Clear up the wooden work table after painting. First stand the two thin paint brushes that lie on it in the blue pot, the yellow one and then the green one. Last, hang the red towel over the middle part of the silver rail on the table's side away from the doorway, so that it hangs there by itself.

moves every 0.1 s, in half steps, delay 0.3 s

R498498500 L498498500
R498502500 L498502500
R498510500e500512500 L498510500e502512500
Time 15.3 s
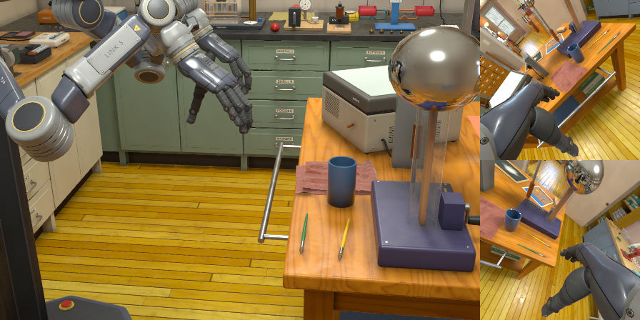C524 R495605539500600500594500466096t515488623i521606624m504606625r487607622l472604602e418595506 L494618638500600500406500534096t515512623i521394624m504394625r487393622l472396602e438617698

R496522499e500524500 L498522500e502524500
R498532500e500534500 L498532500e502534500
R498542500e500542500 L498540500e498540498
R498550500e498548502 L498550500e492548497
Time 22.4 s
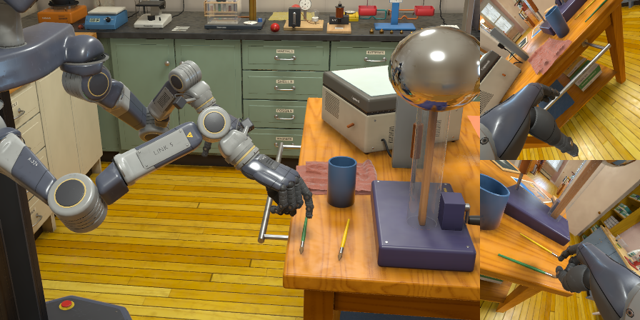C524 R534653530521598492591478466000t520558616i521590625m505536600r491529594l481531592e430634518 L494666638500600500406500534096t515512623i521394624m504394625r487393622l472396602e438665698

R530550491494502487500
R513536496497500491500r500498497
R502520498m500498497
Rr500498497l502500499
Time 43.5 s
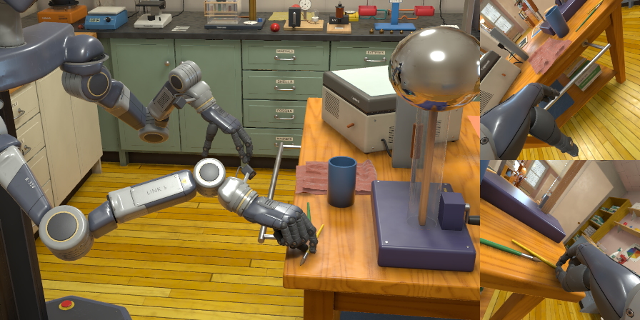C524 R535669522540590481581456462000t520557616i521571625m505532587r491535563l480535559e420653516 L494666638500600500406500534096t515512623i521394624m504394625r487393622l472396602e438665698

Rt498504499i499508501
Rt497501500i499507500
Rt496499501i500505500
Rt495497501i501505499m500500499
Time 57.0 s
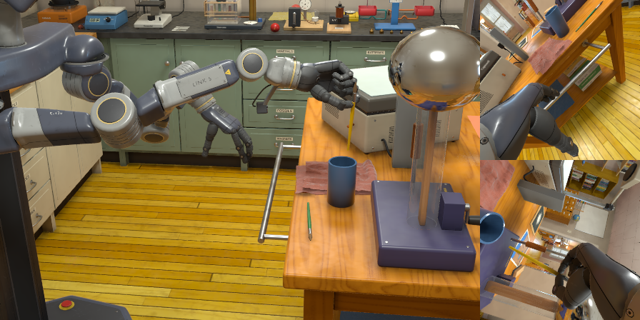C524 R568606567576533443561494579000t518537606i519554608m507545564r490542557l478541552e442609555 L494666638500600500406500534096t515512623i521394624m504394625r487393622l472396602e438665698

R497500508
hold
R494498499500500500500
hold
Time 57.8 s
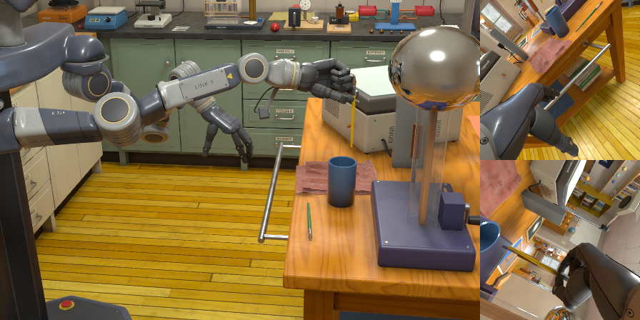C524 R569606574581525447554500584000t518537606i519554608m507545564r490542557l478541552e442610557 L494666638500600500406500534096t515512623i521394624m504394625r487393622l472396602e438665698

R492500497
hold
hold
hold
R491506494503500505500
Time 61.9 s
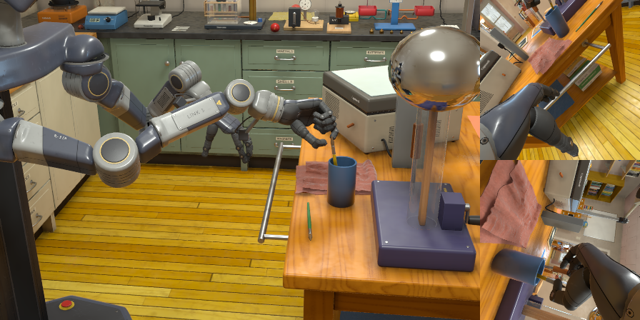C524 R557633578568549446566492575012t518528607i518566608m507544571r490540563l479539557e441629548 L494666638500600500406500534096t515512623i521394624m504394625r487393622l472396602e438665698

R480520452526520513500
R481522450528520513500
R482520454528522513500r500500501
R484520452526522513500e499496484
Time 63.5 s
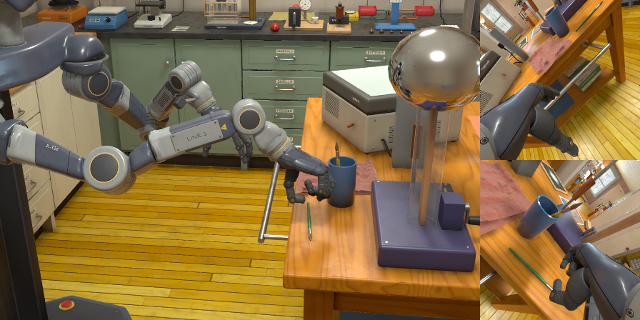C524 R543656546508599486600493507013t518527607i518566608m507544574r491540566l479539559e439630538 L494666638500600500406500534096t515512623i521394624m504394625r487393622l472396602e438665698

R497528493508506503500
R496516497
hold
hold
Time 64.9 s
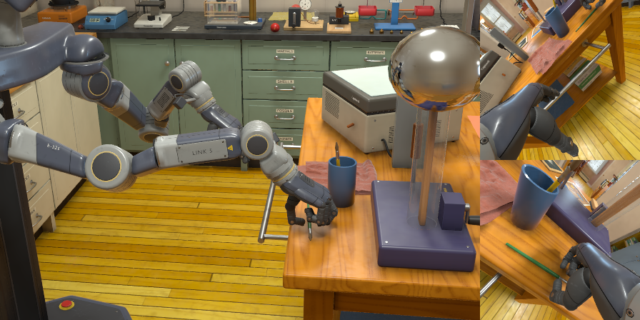C524 R543669544500600499600500493013t518527607i518566608m507544574r491540566l479539559e439630540 L494666638500600500406500534096t515512623i521394624m504394625r487393622l472396602e438665698

R496510497
R496510499
R496514499
R496500499500500500500t499500500
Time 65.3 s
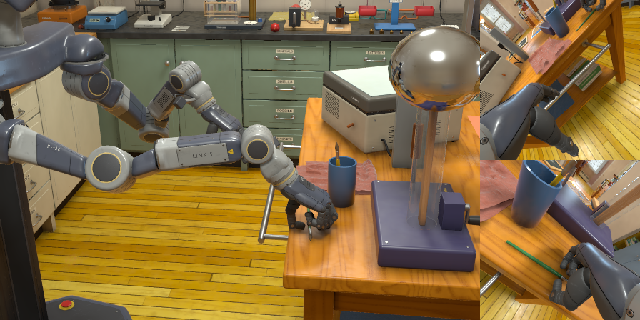C524 R543671544500600499600500493013t518527607i518566608m507544574r491540566l479539559e439631540 L494666638500600500406500534096t515512623i521394624m504394625r487393622l472396602e438665698

R496498499
hold
Ri499501501
hold
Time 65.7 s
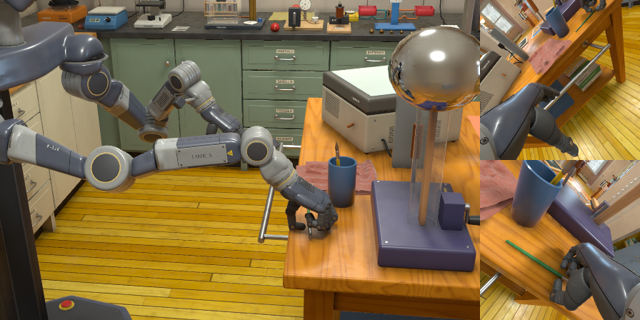C524 R543671544500600499600500493012t518528606i518566607m507544574r491540566l479539559e439631540 L494666638500600500406500534096t515512623i521394624m504394625r487393622l472396602e438665698

hold
Rt500503500i500497500
R496500499t501505500i501495500
hold
Rt500503500i500495500
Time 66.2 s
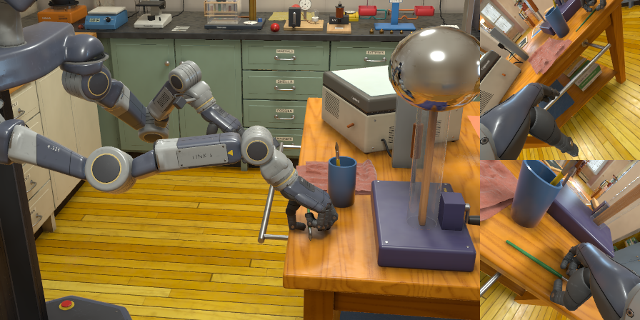C524 R543671544500600499600500493011t517528606i517565608m507544574r491540566l479539559e439631540 L494666638500600500406500534096t515512623i521394624m504394625r487393622l472396602e438665698

Ri500495500
R496500499t500502500i501495500
R496502499t500502500i500495500
Rt500503500i500495501
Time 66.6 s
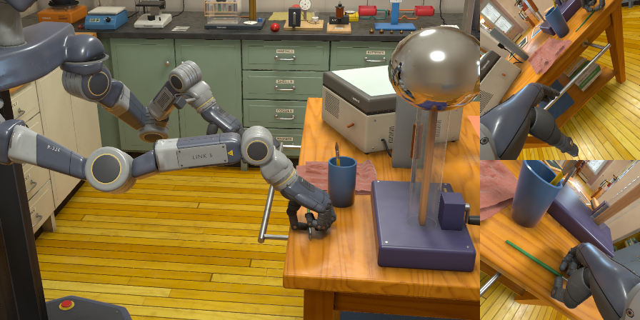C524 R543671544500600499600500493003t517533607i518559608m507544574r491540566l479539559e439631540 L494666638500600500406500534096t515512623i521394624m504394625r487393622l472396602e438665698

Rt500503500i500496500
Rt500499499i500500499
Rt501502498i501498498m500500499r500500498l500500499
Ri501497498m500500497r500500497l501500497
R496502499t500503499
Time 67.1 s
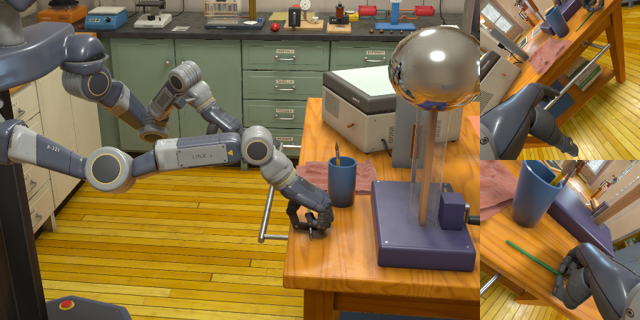C524 R543671544501600499600499493000t517535607i519554608m507544574r491540566l479539559e439631540 L494666638500600500406500534096t515512623i521394624m504394625r487393622l472396602e438665698

Rt500503499m500500497r500500497l501500497
Ri500497499m500500497r500500497
Rm500500497l500500498
Rm500500497r499500497l500501498
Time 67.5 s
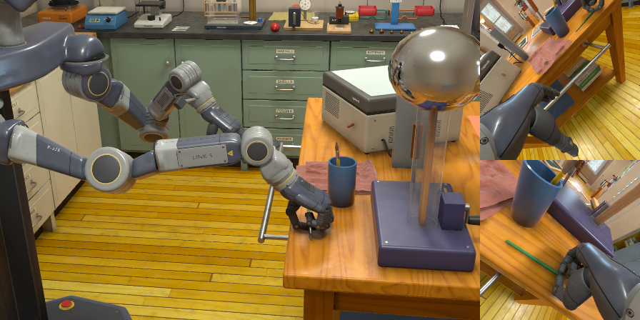C524 R543671544500600499600500493000t518535606i519554607m507544572r491540563l479539557e439631540 L494666638500600500406500534096t515512623i521394624m504394625r487393622l472396602e438665698

hold
R496492499m500500497r500501498l500501499
R496482499
R500468500494496497500t500503499r500501499l500501499
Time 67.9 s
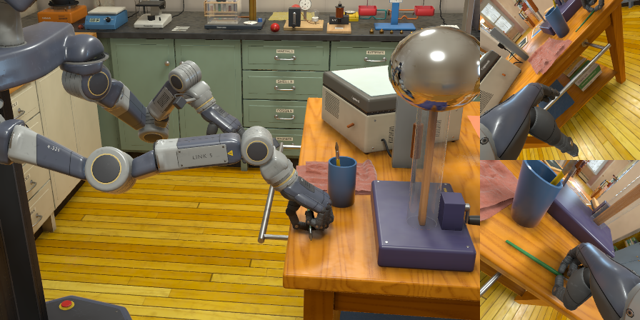C524 R543671544500600499600500493000t518536606i519554607m507544568r490540560l479539554e439631540 L494666638500600500406500534096t515512623i521394624m504394625r487393622l472396602e438665698

R506458503487492494500
R509446506479490492500
R511434508475486489500i501496499r500501499
R510428510472484489500
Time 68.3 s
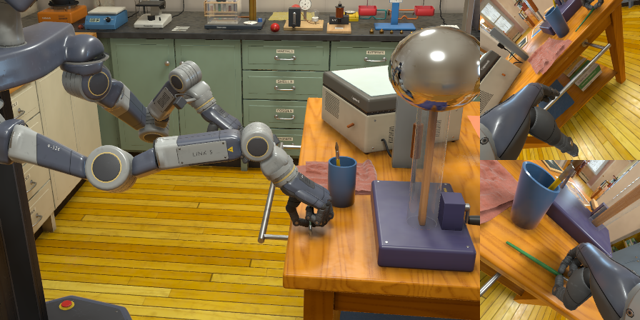C524 R543667544501600496600498495000t518536606i519554607m507544565r490541558l479541553e440629541 L494666638500600500406500534096t515512623i521394624m504394625r487393622l472396602e438665698

R510430514472484489500
R509428516472484489500
R507430516472484489500
R507430518472484489500
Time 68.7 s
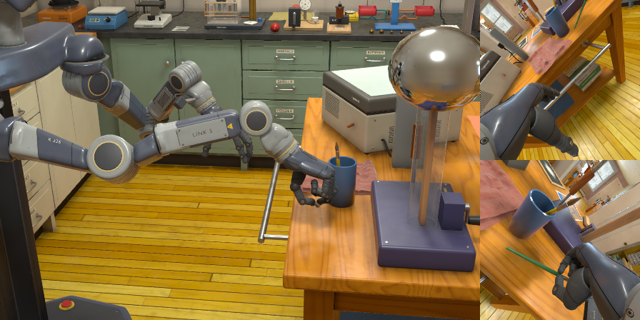C524 R547653545510597477599491507000t518536606i519553608m507544565r490542557l478541552e441624543 L494666638500600500406500534096t515512623i521394624m504394625r487393622l472396602e438665698

R507432519472484489500
R504432523472484487500
R504434523472484489500
R504438525472484489500t500504499i500496497r499501500
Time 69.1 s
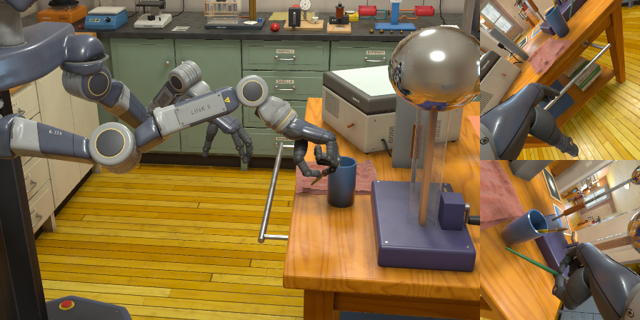C524 R550637549522588459597486522000t518536606i519553608m507544565r490542557l478541552e442619546 L494666638500600500406500534096t515512623i521394624m504394625r487393622l472396602e438665698

R505442527472484489500
R507448528470484488500
R507452530472482489500
R508458532472482489500
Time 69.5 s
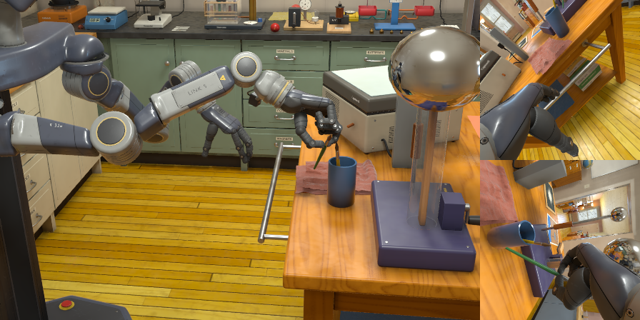C524 R552623554536575444592484537000t518536606i519553608m507544565r490542557l478541552e442615548 L494666638500600500406500534096t515512623i521394624m504394625r487393622l472396602e438665698

R510462532472484487500
R512470535472484487500
R512476535472484489500
R514482537472484489500
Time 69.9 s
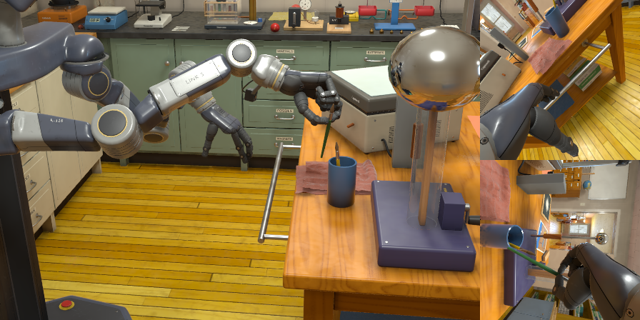C524 R555612560549557434584487552000t518536607i519553608m507544565r490542558l478541552e442613551 L494666638500600500406500534096t515512623i521394624m504394625r487393622l472396602e438665698

R516488537472484489500
R516494535472484489500
R516498535474484489500
R513502527481488493500
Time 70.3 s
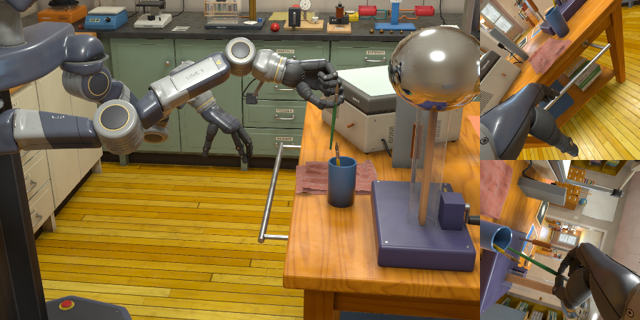C524 R559606569562537431576492564000t518536607i519553608m507544565r490542558l478541552e442613555 L494666638500600500406500534096t515512623i521394624m504394625r487393622l472396602e438665698

R509502518487492494500
R503500509
hold
R496498497500500500500
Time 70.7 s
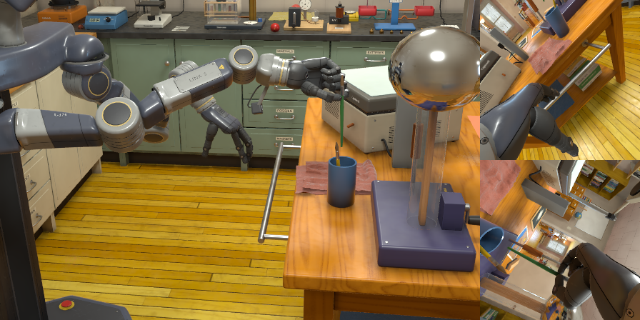C524 R563606575570522432570499572000t518536607i519553608m507544565r490542558l478541552e442613559 L494666638500600500406500534096t515512623i521394624m504394625r487393622l472396602e438665698

hold
R494500499
R490508498502500502500
R486518498503500507500
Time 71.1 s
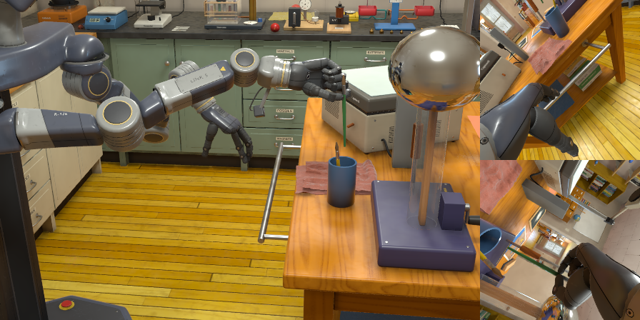C524 R564606577572519433568500573000t518536607i519553608m507544565r490542558l478541552e442613560 L494666638500600500406500534096t515512623i521394624m504394625r487393622l472396602e438665698

R486522498503500507500e500510488
R488524498503500507500e501508486
R492528499
R496538499502500502500
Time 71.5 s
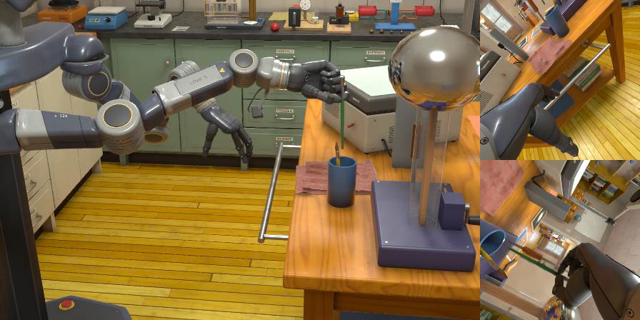C524 R563608577571521433568501573000t518536607i519553608m507544565r490542558l478541552e442615558 L494666638500600500406500534096t515512623i521394624m504394625r487393622l472396602e438665698

R496552499
R496562497
R496568497
R496568499
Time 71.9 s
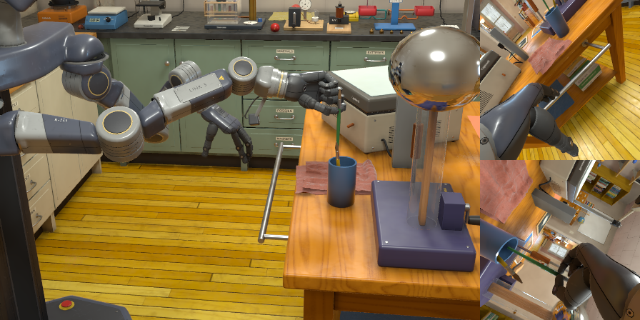C524 R562617577570525434568502573000t518536607i519553608m507544565r490542558l478541552e442620555 L494666638500600500406500534096t515512623i521394624m504394625r487393622l472396602e438665698

R498556502
R498540500
R496528499
R496522499
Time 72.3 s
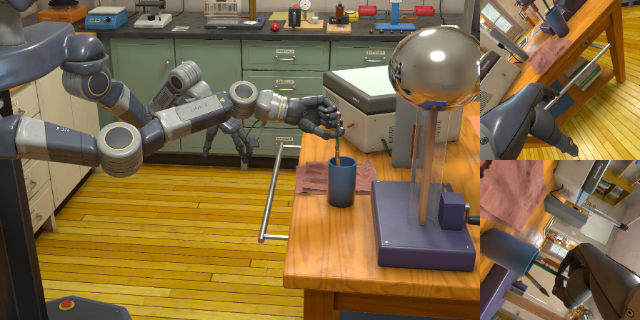C524 R562630577570525433568502573000t518536607i519553608m507544565r490542558l478541552e441626553 L494666638500600500406500534096t515512623i521394624m504394625r487393622l472396602e438665698

R496512499
hold
hold
hold
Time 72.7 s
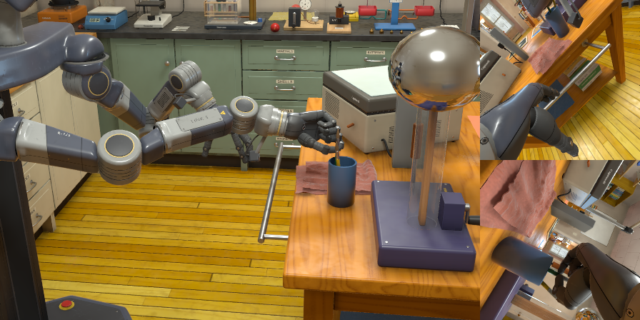C524 R562638577570525433568502573000t518536607i519553608m507544565r490542558l478541552e441630554 L494666638500600500406500534096t515512623i521394624m504394625r487393622l472396602e438665698

R496496499t500502499i500497498 Lt500493501i500507501m500508500r500508500l500505503
Rt500501500i500499500 Lt500489501i500512501m500512500r500512500l500509505
R494496501t500499500i500501500 Lt500487501i500513501m500512500r500512500l501509504
R491496503t500497500i500503500 Lt500488500i500511500m500512500r500512500l501510504
R479492513t500495501i499504499 Lt500488500i500511500m500512500r500512500l500508503
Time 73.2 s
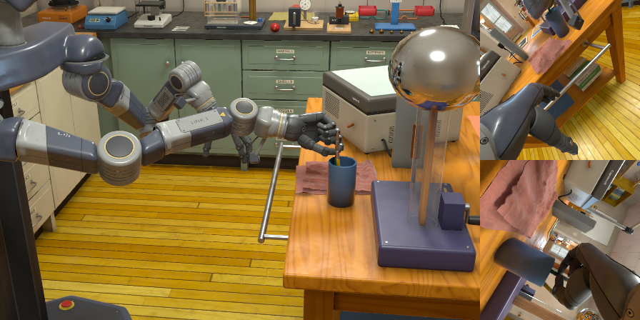C524 R562638577570525433568503573000t518536607i519553608m507544565r490542558l478541552e441630554 L494666638500600500406500534093t515508624i521400625m504399625r488398622l472399604e438665698

R468484521504502503500t500493500i499509500m500500502r500499502l500499501 Lt500488500i500510500m500512500r500512500l500513502
R465476522513508506500t499487501i498516500m500499505r500498503l501498503 Lt500488500i500511500m500512500r500512500l500513500
R466472518522514512500t498486501i498518500m500500506r500498504l501498503 Lt500489500i500512500m500512500r500512500l500510499
R468472508526516515500m500500506r501498503l501498503 Lt500492500i500505500m500505500r500505500l500503500
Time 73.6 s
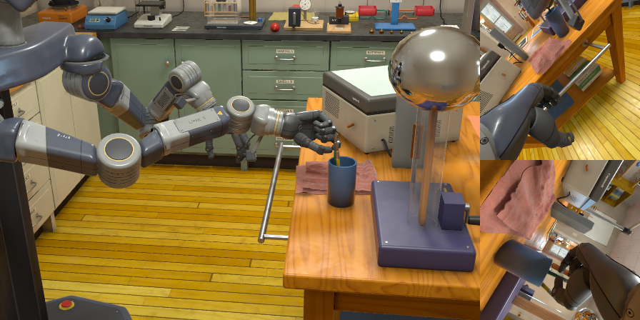C524 R558637580570526433568502573005t518531607i518559608m507544565r490542558l478541553e440631552 L494666638500600500406500534058t515490624i521417626m504417625r488417622l472414610e438665698

R469478494526516515500t498495499r500499503l500500502 Lt500498500i500504500m500504500r500504500l500503500
R467484482526516515500m499500503r500500502l500500502 Lt500501500m500501500l500503500
R463486471528518515500t501499499r500500502 Lt500494499i500506499m500503499
R458488462528518515500m500500501r500500502l500500502 Lt500498500i500501500m500501500
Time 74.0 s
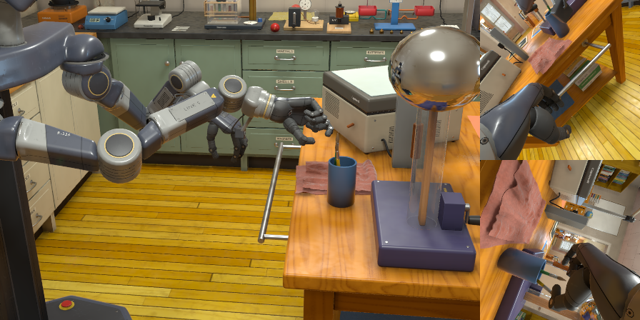C524 R552633582560542432575498566027t516518608i516576608m507544572r490540562l479538556e441629554 L494666638500600500406500534038t515479625i521426626m504427625r488426622l472423609e438665698

R457490456526518515500t501500500e498496467 L500496498t500492499i500504499m500502500
R460494454526518515500r500501501 L516492491500498500500t500501500i500498500m500500501
R463494457526516515500r500501501 L538486480500496500500m500499500
R465494457526516515500 L560480472500494500500m500499500
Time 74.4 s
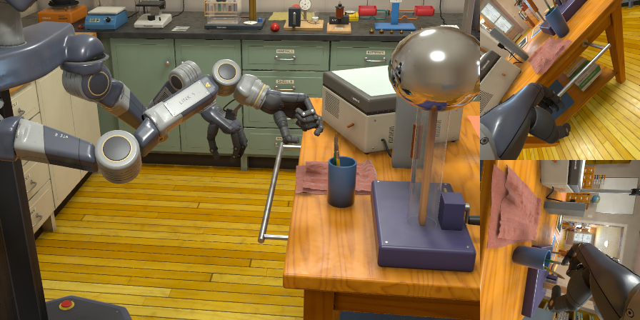C524 R543631576546562436584494555029t516517607i516577608m506543574r490539565l478539558e441628551 L494666638500600500406500534032t515477624i521430625m504429625r488428622l472426609e438665698

R467494457526518515500 L573474465500494498500
R465494457528518515500 L580472460500494498500e569450468
R465494459528516515500 L585472458500492498500e565448465
R467494459524516514500 L585470458500492498500e560450458
